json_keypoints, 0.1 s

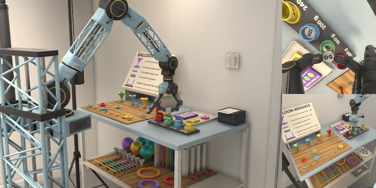R 618 -294 86, 0 0 -100, -46 89 0, 27, tips 0 -28 158, 30 108 170, 0 22 159, -30 103 173. Camera -1037 -1296 584, 79 57 -20, 58 -81 -1
{"arm": {"points": [617.5, -293.8, 206.2, 628.5, -314.8, 86.3, 606.7, -272.9, 86.2], "thumb": [0.0, -28.0, 158.4], "index": [30.3, 108.0, 170.3], "middle": [0.0, 22.5, 159.4], "ring": [-30.3, 103.4, 173.1]}}

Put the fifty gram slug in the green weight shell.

{"arm": {"points": [614.7, -297.9, 205.1, 622.3, -313.0, 85.2, 607.2, -284.0, 85.0], "thumb": [0.0, -21.6, 155.3], "index": [30.3, 108.6, 169.9], "middle": [0.0, 12.4, 155.0], "ring": [-30.3, 108.0, 169.9]}}
